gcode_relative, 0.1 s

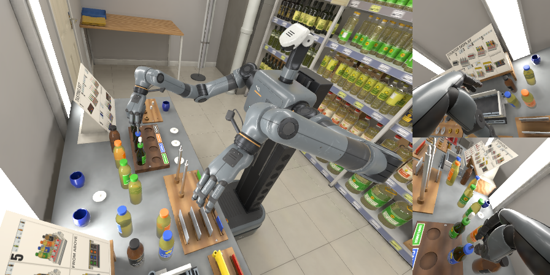R 686 -150 209, 1 -2 -100, 59 81 -1, 5, tips 16 37 123, 25 60 124, 6 57 124, -14 43 56. L 558 378 378, 0 0 -100, -91 -42 0, 96, tips 17 13 122, 29 -106 123, 6 -107 125, -18 -107 121. Base. Camera 769 637 815, -39 -66 -64, -91 37 17

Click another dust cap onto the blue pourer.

T1 G91 G1 X1.3 Y0.4 Z-2.3 A0.0 B0.0 C0.0 S0.0
